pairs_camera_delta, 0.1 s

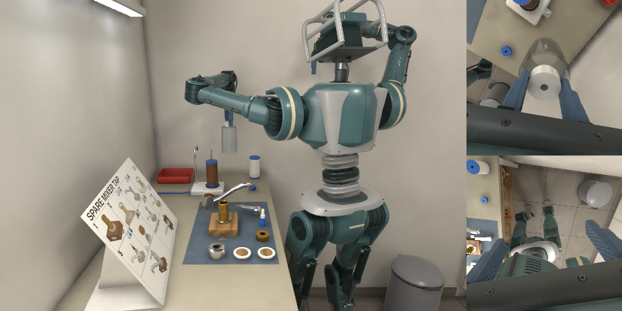R 412 -376 1296, 2 95 30, 95 -11 30, 110. L -20 -156 1385, 2 96 29, -33 -27 90, 41. Base. Camera 570, -2 -95 -30

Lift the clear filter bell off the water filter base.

R: position x=+0 y=+0 z=+0 | L: position x=+0 y=+52 z=+15 rotation rx=+0.1 ry=+0.0 rz=-0.1 grip=-9 | base forward=+0 left=+0 turn_left=+0.0
